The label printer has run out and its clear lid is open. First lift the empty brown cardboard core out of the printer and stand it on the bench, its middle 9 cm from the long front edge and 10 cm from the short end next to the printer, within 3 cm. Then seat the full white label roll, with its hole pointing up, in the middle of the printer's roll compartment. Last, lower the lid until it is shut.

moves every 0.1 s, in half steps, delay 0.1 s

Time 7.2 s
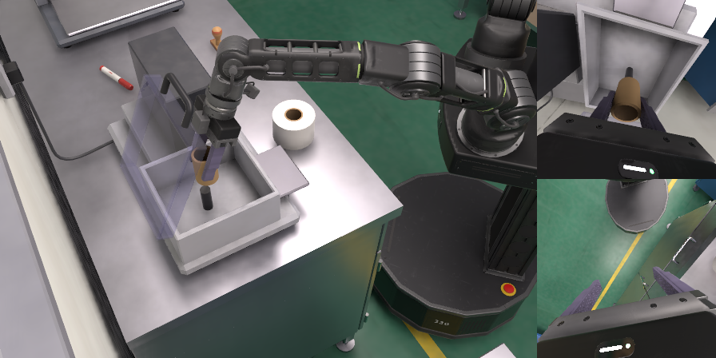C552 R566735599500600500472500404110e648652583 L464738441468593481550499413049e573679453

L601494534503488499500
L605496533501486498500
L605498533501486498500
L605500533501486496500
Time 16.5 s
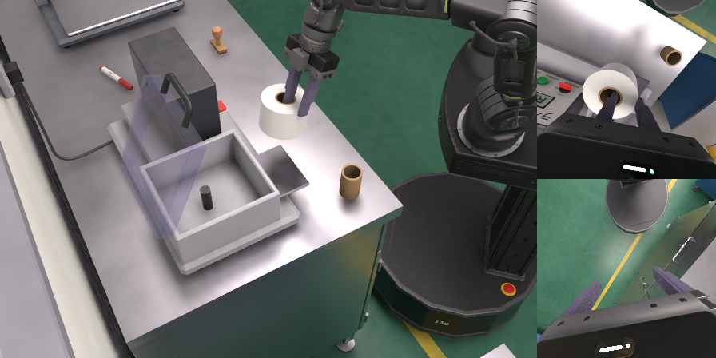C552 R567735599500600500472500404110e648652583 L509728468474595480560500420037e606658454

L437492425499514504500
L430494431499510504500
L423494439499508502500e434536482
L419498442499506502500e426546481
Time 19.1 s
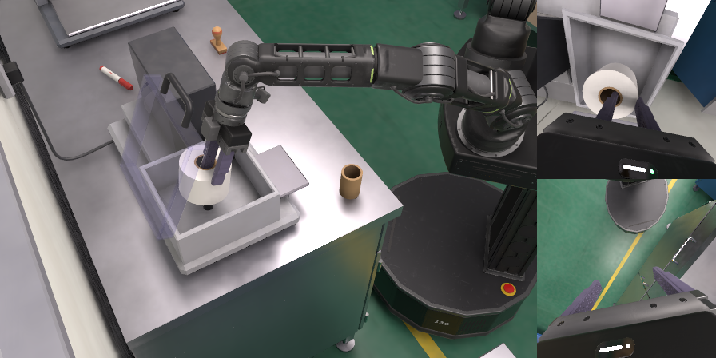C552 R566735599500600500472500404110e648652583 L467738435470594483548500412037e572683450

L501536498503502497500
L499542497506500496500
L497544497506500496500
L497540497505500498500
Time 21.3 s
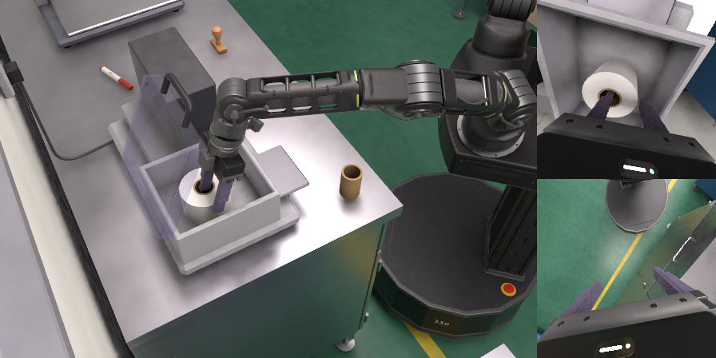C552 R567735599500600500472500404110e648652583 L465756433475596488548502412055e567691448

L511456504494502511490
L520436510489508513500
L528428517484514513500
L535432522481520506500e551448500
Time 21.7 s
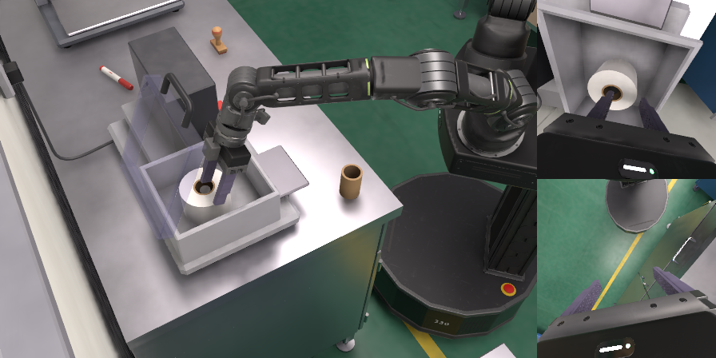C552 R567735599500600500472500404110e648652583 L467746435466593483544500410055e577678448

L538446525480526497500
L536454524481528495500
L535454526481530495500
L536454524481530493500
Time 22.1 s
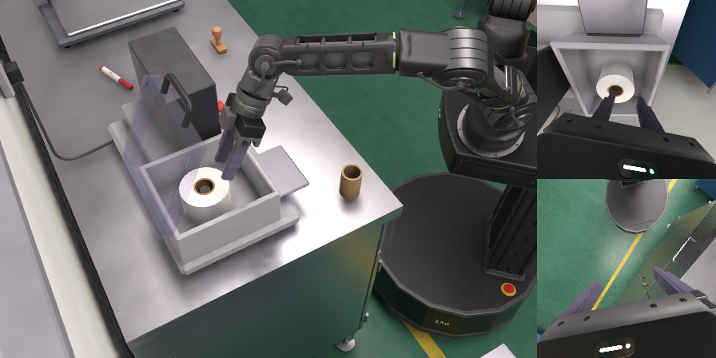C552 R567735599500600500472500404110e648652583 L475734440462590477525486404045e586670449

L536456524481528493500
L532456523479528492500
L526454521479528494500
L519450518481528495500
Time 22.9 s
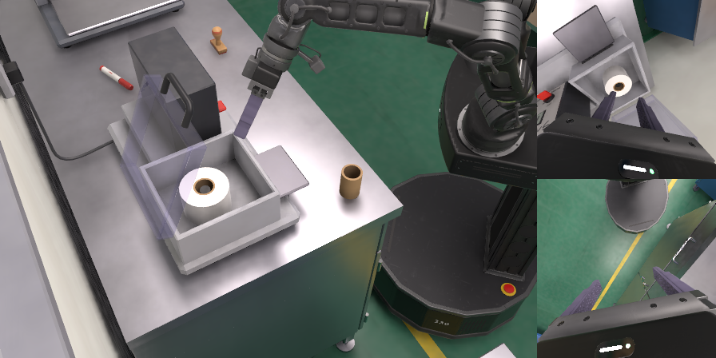C552 R567735599500600500472500404110e648652583 L484713447457584467481456412045e596662452

L489442500480530497500
L484440498479528499500
L480438497479528499500
L475438493479528499500
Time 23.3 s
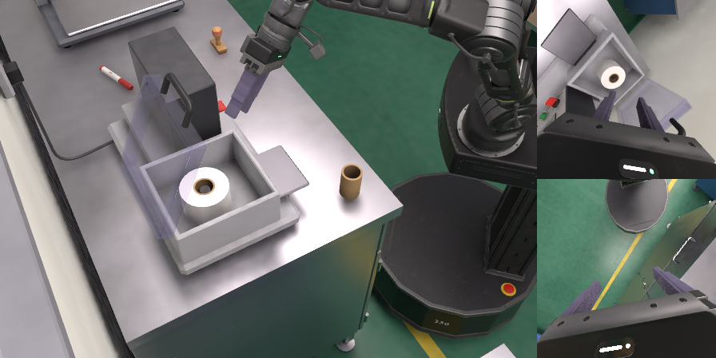C552 R567735599500600500472500404110e648652583 L480701447451580465462444426045e594663454

L469436491479530499500
L466436489480530501500
L460434487480528501500
L458434486480528501500
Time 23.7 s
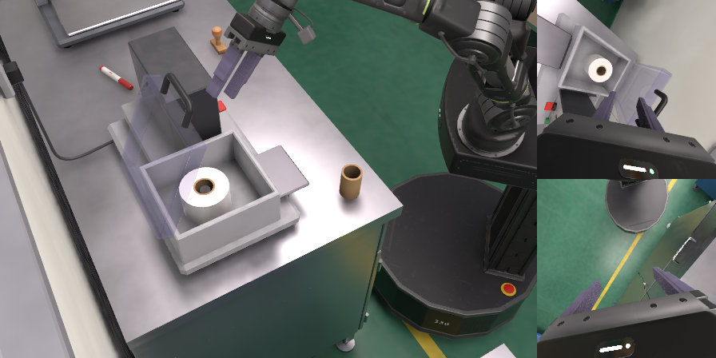C552 R567735599500600500472500404110e648652583 L473687445444575465447435446045e588666455

L460440487480526501500
L472454489485520501500
L481466493491512501500
L491480496495506502500
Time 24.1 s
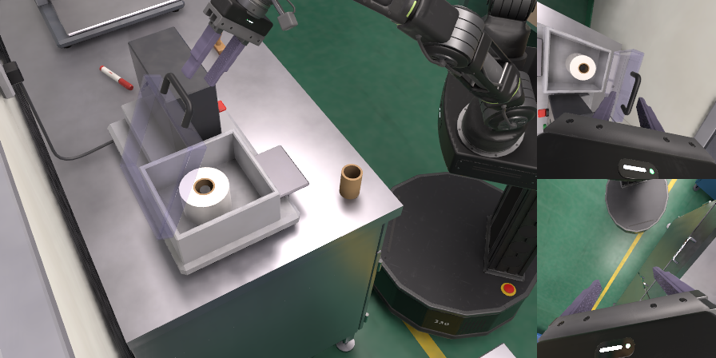C552 R567735599500600500472500404110e648652583 L465676442439572467438430464045e578671461

hold
hold
L502496501
hold
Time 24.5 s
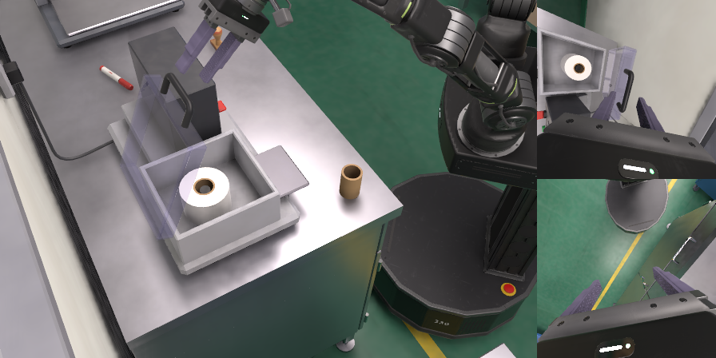C552 R567735599500600500472500404110e648652583 L464674442437571467438429466045e578671461

hold
hold
L494508493
L483520489
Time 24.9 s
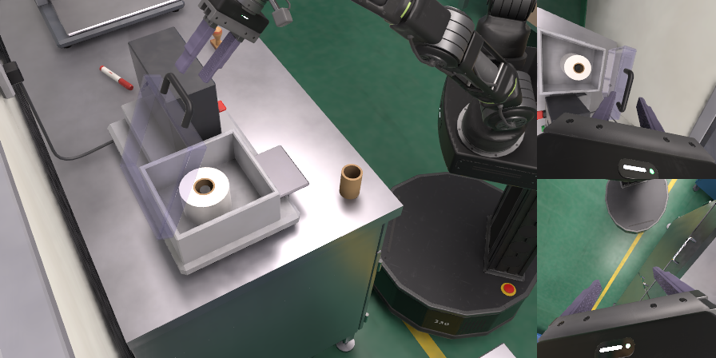C552 R567735599500600500472500404110e648652583 L464674442437570467438429466045e577672461

L473532486498500499500
L470536484
L475528486
L483520489500500500467
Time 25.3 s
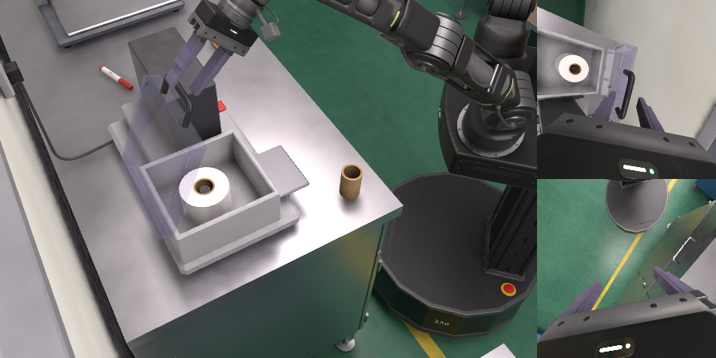C552 R566735599500600500472500404110e648652583 L457682439438571466438429467045e572677462

L492510493
hold
L502498501
hold
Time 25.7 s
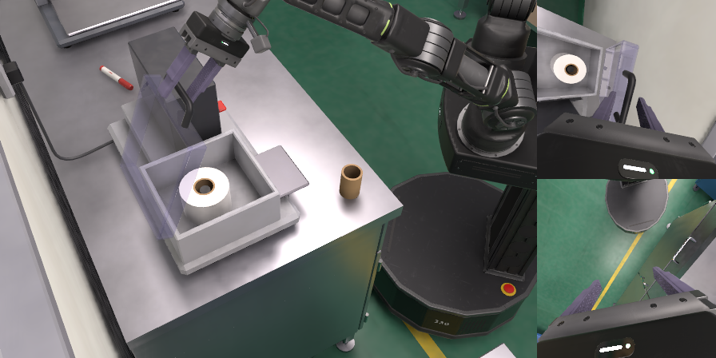C552 R567735599500600500472500404110e648652583 L455684437438571466438429467037e571678463

hold
hold
hold
hold
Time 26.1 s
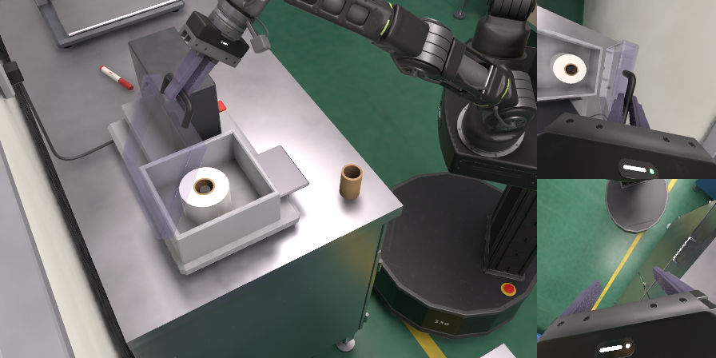C552 R567735599500600500472500404110e648652583 L455684437438571466438429467014e570679463

L518504509
L536514518503500499500
L554526527504500495500
L564536533505500493500
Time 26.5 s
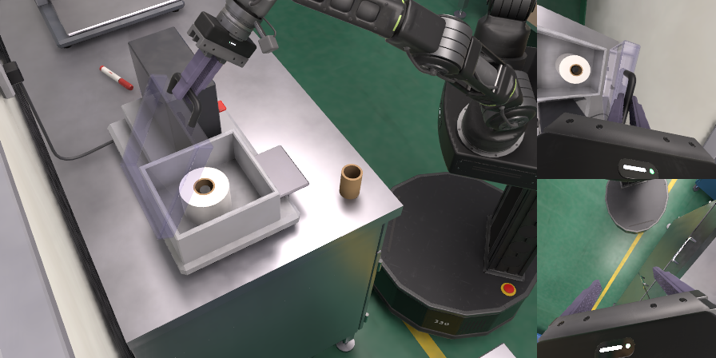C552 R567735599500600500472500404110e648652583 L461687441439572467437430466014e581671456

L569544537505500491500
L568550536504500491500
L564554533504500491500
L563558532505500491500
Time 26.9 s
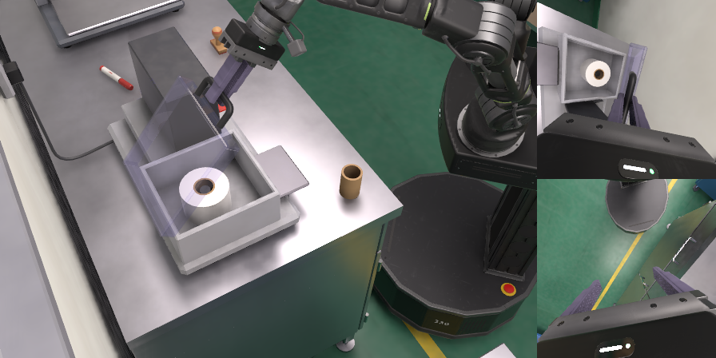C552 R567735599500600500472500404110e648652583 L475698448442576469433435464014e596662453

L559562531505500491500
L554566527504500491500
L550570525504500491500
L545572523504500491500
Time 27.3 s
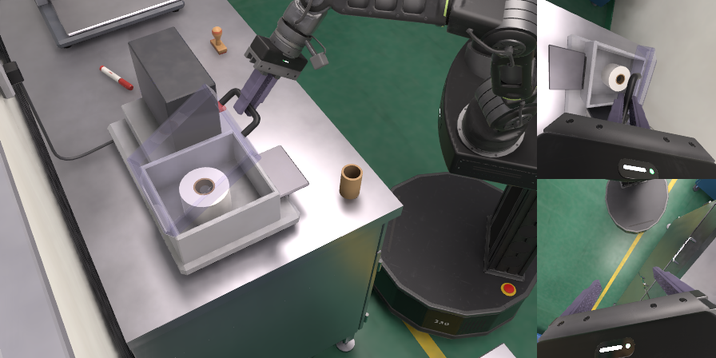C552 R567735599500600500472500404110e648652583 L486713454447580471430440462014e605659453

L540574519504500491500
L536578518505502491500
L530580516505500491500
L525580512503500493500
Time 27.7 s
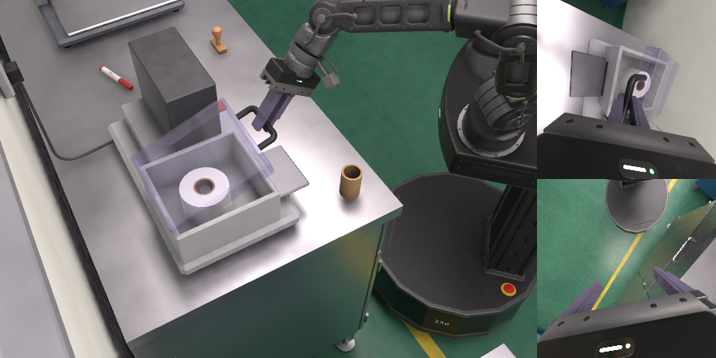C552 R567735599500600500472500404110e648652583 L494731458451584475427445460014e607658453

L520572510503500493500
L514560508503500493500
L511546504
L507532503501502496524
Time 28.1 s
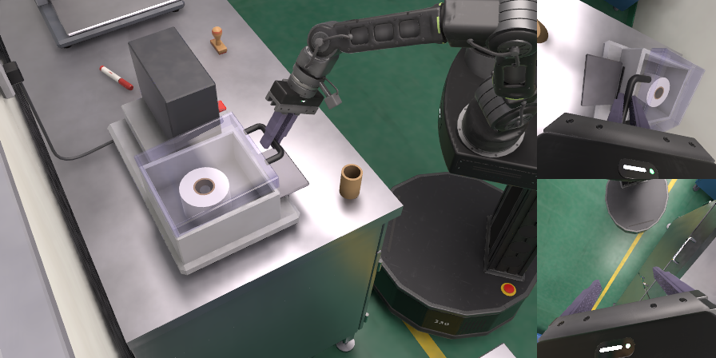C552 R567735599500600500472500404110e648652583 L496745460455586476424449459014e604659452

L506516502
hold
L504500501
hold
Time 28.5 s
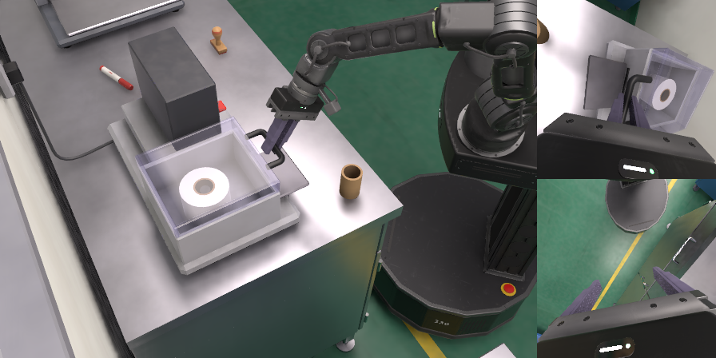C552 R567735599500600500472500404110e648652583 L497747460456587477424450459014e603660452

hold
hold
hold
hold
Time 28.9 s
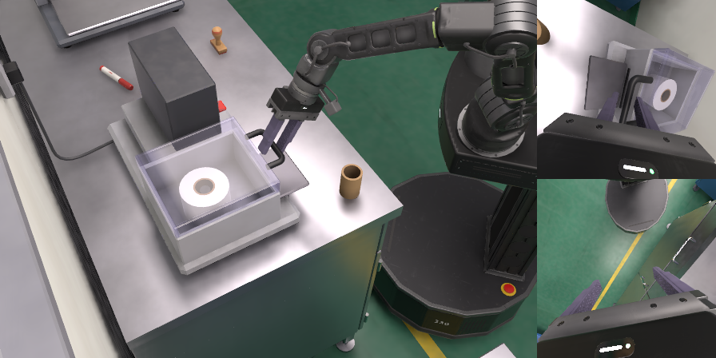C552 R567735599500600500472500404110e648652583 L497747460456587477423450459038e603660452

hold
L511480504
L522462510
L537444520
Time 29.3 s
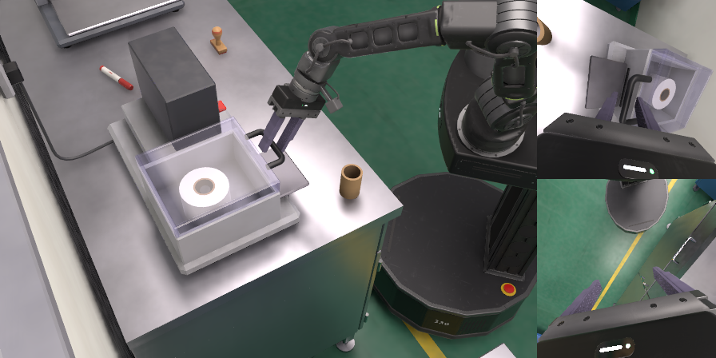C552 R567735599500600500472500404110e648652583 L499744461456587477423450459038e606658453

L553434529
L564438533
L568448534
L555464529
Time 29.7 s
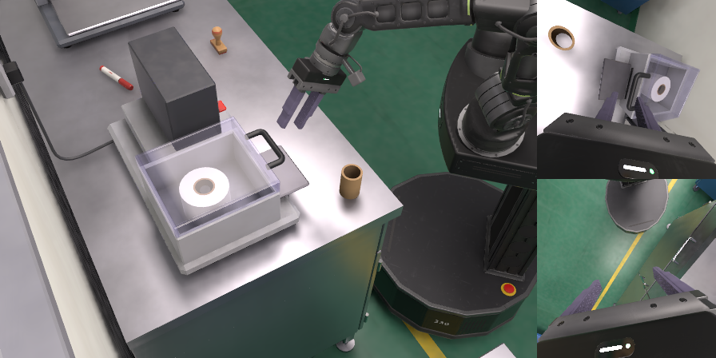C552 R567735599500600500472500404110e648652583 L512731468455586477424450459038e620654456

L538478519
L522490510
L509494504
hold
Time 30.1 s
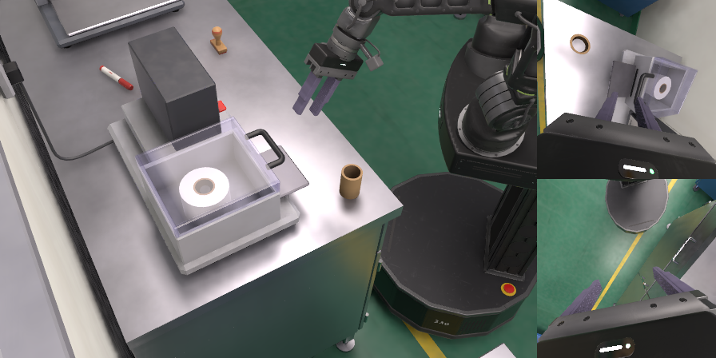C552 R567735599500600500472500404110e648652583 L517728471456587477424450459038e625654457

hold
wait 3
L503500499
hold
hold
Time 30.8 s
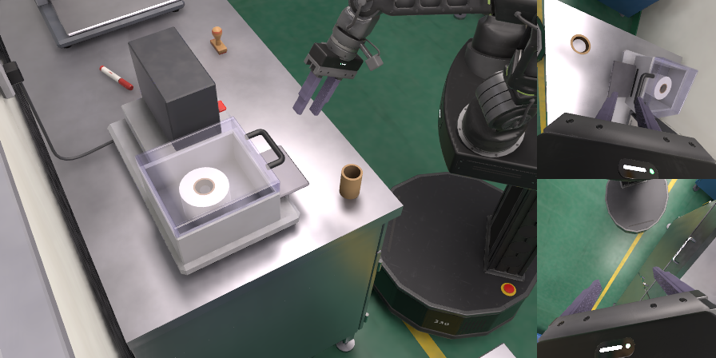C552 R567735599500600500472500404110e648652583 L517728470456587477423450459038e625654457

hold
hold
hold
hold
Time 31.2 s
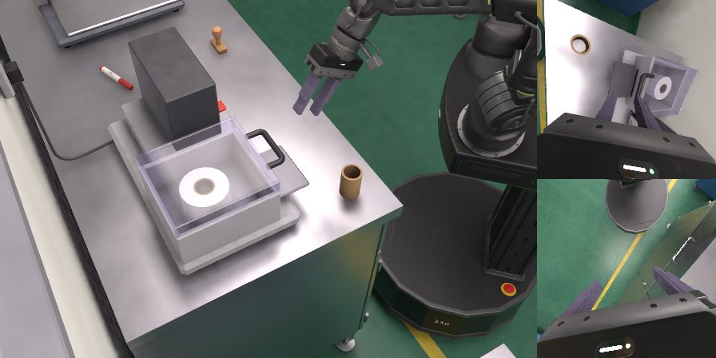C552 R567735599500600500472500404110e648652583 L517728470456587477423450459038e625654457

hold
hold
hold
hold
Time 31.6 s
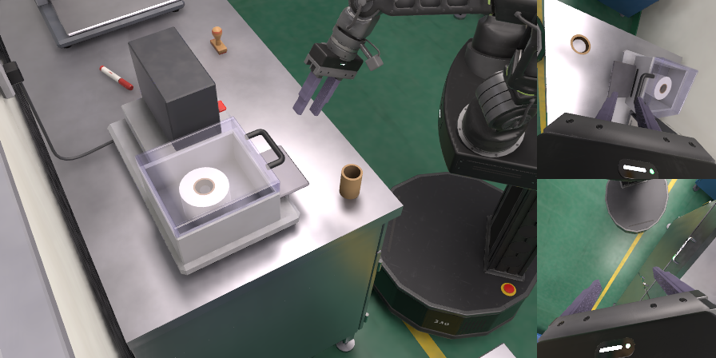C552 R567735599500600500472500404110e648652583 L517728470456587477423450459038e625654457

done
